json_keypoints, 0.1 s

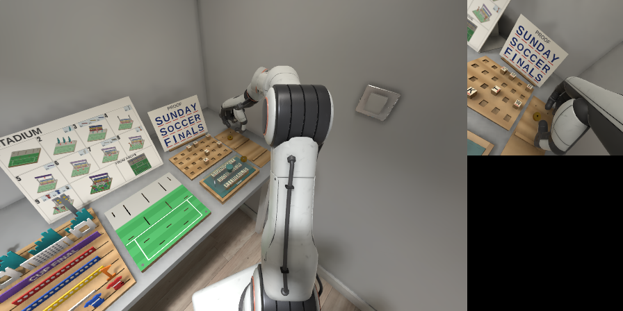R 712 -162 71, -2 1 -100, 92 40 -1, 16, tips 24 40 155, 24 93 156, 8 62 106, -14 57 94, -30 56 84. Camera 18 124 637, 66 -27 -70, -38 -92 0
{"arm": {"points": [714.6, -162.9, 191.4, 695.9, -169.1, 71.7, 729.0, -154.7, 71.2], "thumb": [24.2, 40.3, 154.8], "index": [24.3, 93.5, 156.5], "middle": [8.4, 62.0, 105.6], "ring": [-13.7, 56.9, 93.9], "little": [-30.1, 55.6, 84.2]}}

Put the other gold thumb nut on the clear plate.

{"arm": {"points": [737.0, -165.9, 165.0, 720.4, -172.4, 45.0, 753.5, -158.1, 45.0], "thumb": [24.3, 39.7, 154.9], "index": [24.9, 93.5, 156.5], "middle": [8.3, 62.1, 105.9], "ring": [-13.7, 57.3, 93.5], "little": [-30.7, 56.3, 83.6]}}
